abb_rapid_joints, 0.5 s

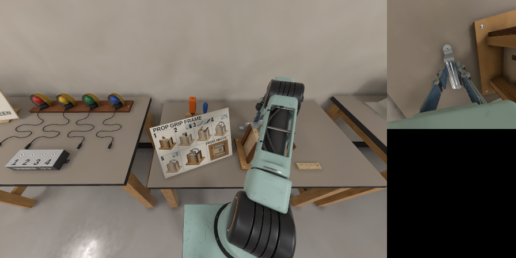R joints 23 70 -7 51 8 59 59, 631 -296 805, 0 0 -100, -100 -2 0, 25. Torso joints 369. Base. Head 0 50. Camera -2 135 1501, 64 0 -77, 0 -100 0
MoveAbsJ [23.1,70.0,-7.1,50.9,7.6,59.0,59.4], vmax, fine, tool0;
g_MoveTo 24.8;
Set_torso [369.0];
Set_base [0.0,0.0,0.0];
Set_head [-0.1,50.1];

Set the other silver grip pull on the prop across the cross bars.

MoveAbsJ [22.9,59.3,-8.0,53.5,7.3,67.5,59.1], vmax, fine, tool0;
g_MoveTo 0.0;
